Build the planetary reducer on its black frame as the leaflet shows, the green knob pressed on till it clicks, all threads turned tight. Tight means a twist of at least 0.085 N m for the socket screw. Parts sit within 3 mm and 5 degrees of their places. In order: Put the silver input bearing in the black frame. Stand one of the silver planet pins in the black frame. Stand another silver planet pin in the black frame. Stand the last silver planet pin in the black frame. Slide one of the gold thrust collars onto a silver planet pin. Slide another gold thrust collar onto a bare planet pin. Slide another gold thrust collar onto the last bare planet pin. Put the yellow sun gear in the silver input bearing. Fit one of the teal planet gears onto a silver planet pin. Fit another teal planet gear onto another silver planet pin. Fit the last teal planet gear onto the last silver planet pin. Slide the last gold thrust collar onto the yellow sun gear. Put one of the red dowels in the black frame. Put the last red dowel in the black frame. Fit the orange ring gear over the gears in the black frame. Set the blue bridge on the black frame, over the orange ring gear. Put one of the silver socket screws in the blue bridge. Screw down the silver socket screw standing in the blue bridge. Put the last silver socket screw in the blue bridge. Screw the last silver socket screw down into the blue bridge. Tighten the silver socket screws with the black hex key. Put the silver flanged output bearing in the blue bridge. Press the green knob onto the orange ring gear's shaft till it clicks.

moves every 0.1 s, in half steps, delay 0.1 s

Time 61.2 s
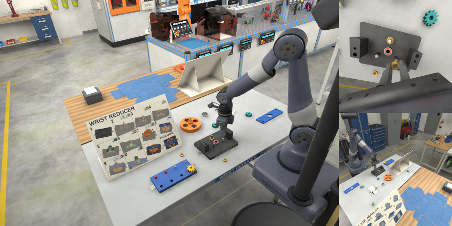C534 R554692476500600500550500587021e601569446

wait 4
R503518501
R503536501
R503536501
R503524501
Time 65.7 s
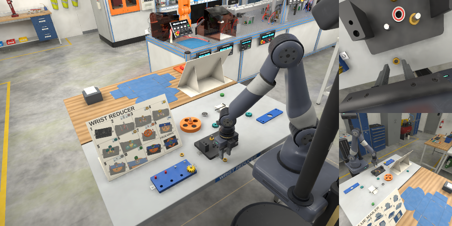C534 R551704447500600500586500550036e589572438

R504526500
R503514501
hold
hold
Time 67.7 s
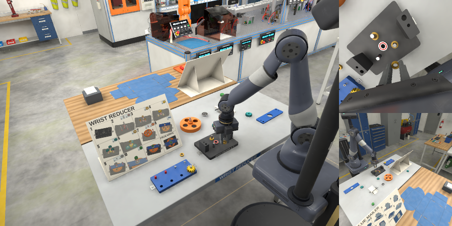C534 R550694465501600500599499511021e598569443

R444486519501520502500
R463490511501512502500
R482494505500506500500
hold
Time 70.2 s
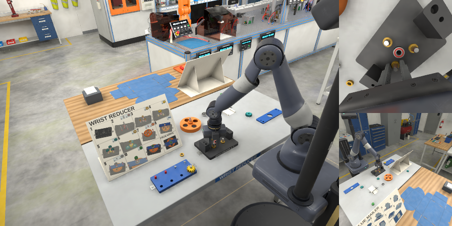C534 R541705468500600500600500500030e584577449

hold
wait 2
R503476501
R498450501
R489424501501498502500
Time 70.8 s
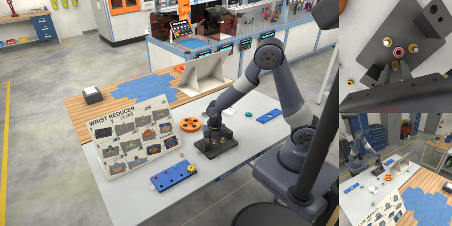C534 R541702468500600500600500500029e588574447

R477414499
R450444484500492500500
R423486464500486500497
R420508441500484500500
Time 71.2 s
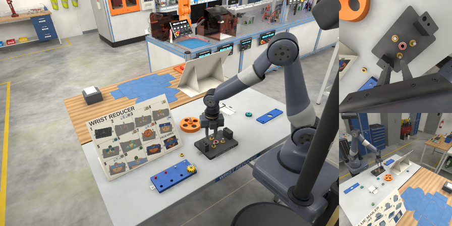C534 R532688465499600500600501505028e589573443

R432512426500484500500
R440512415500484500500
R445512412500484500500
R449510416498486501500
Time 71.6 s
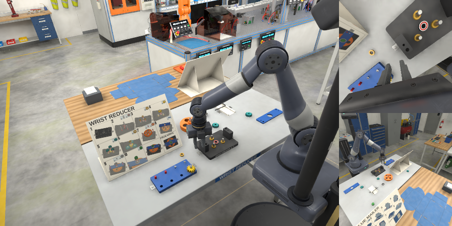C534 R517691448501600501599499517026e579577436

R454510425499488503500
R466506441499490503500
R478504460498494501500
R490502482
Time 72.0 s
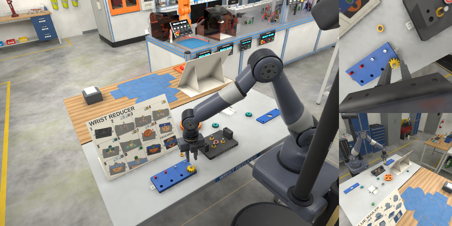C534 R508693433500600500597500525026e574581431

hold
hold
hold
R502498499
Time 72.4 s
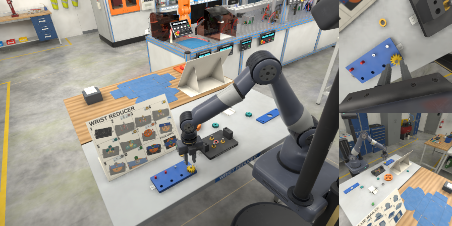C534 R507693432500600500597500525026e573581431

hold
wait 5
R505518497
R507536496
R505540497
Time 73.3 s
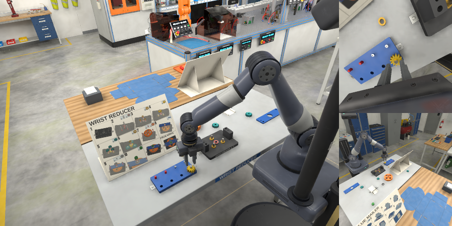C534 R508698431500600500597500525026e571582430

R504532500
R503516501
hold
hold
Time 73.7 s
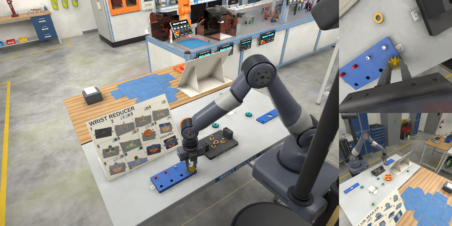C534 R508702431500600500597500525026e569584430

R500498500500500500474
hold
hold
R503500501
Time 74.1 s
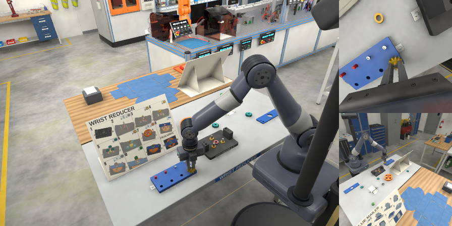C534 R508701431500600500597500525011e569584430

hold
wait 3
R503476501
R506452506
R519442531
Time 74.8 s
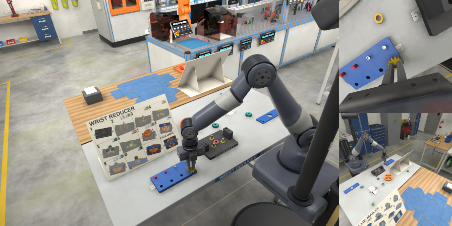C534 R508698431500600500597500525011e572582430

R536446558
R547456577
R554466587
R557472587
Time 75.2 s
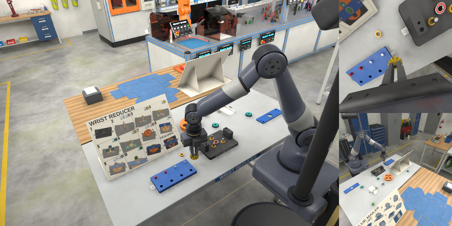C534 R516688445500600499597501525011e583575437

R558472585
R560470581
R566470578
R577470570
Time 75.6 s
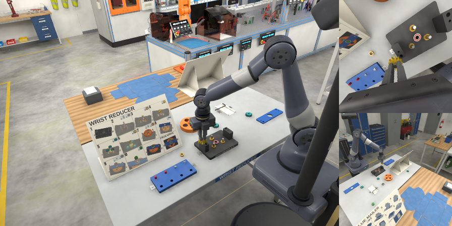C534 R528681463499600499597501525011e593571442

R582480558
R568516540
R546550522
R524556510
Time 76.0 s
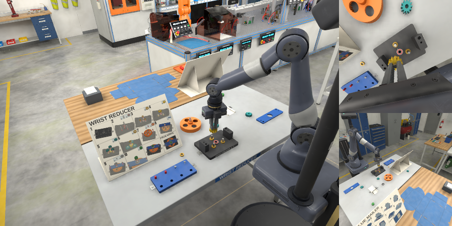C534 R544684475500600500597500525011e600569445

R509542504
R503522501
hold
hold
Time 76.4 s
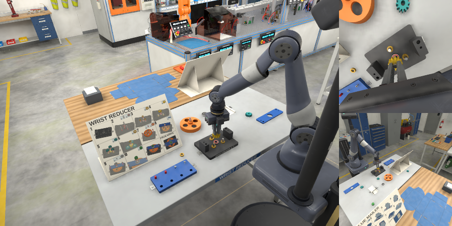C534 R545690476500600500597500525011e597570447

hold
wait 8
R503514501
R503528501
R502530499
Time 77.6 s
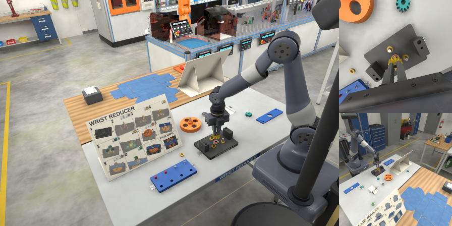C534 R545693476500600500597500525011e595571448

R502524499
R503518501
R503512501
R502516499
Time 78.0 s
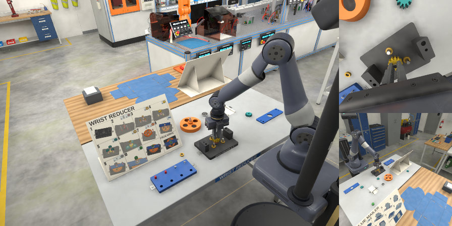C534 R545697476500600500597500525011e592573450

R502518499
R502510499
hold
hold
R502502499500500500510
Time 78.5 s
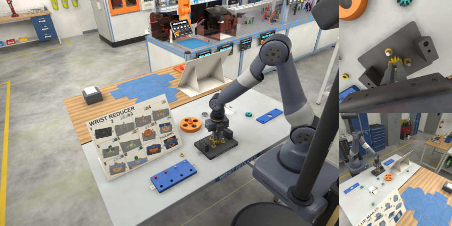C534 R545700476500600500597500525011e590574450

R502502499500500500508
hold
hold
hold
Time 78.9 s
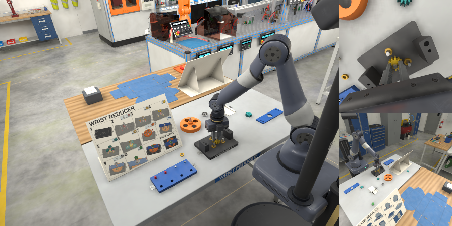C534 R545700476500600500597500525019e590574450

hold
R504478503
R508454507
R528444526
R549448544
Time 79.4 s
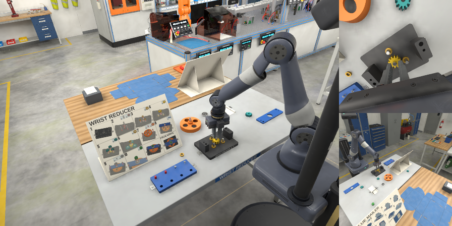C534 R548692478500600500597500525019e596571448

R564472558
R572498565499500498535
R577510570
R575510571500500500500
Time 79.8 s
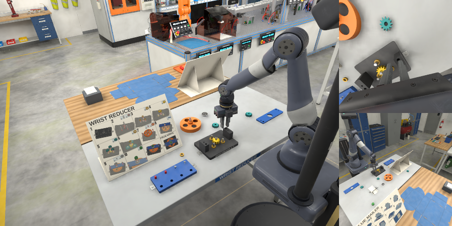C534 R562689492500600500597500525028e604569452

R576512572
R575512571
R575512571
R575512571
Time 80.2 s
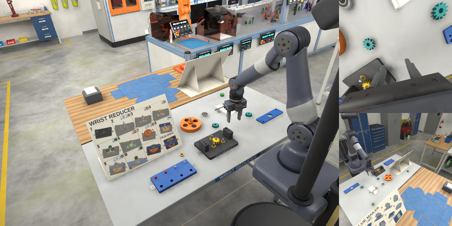C534 R579692508499600499597501525054e609571460

R575512571
R575510571
R578512571
R575512571
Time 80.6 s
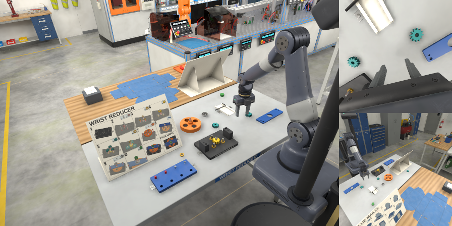C534 R595695524499600500597501525054e614574470

R571512568
R562512559
R542518539
R522522520
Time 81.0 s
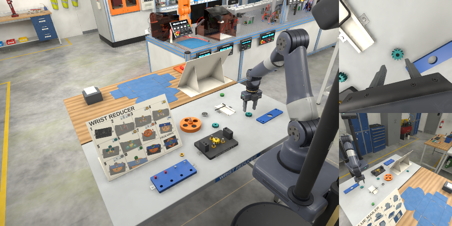C534 R608698537499600500597501525054e619578479

R508514507
hold
R500500500
hold
